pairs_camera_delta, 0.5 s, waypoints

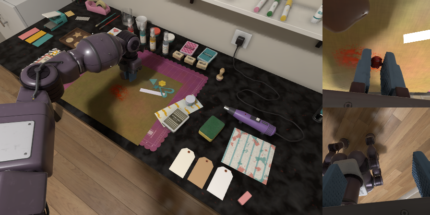R 135 629 91, -1 55 83, 20 82 -54, 94. L -141 -142 887, -7 68 73, 79 48 -37, 17. Camera 726, 1 -55 -83

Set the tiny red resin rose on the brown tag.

R: position x=+0 y=+0 z=+0 | L: position x=+150 y=+112 z=-71 rotation rx=-7.3 ry=-0.4 rz=+2.5 grip=-5
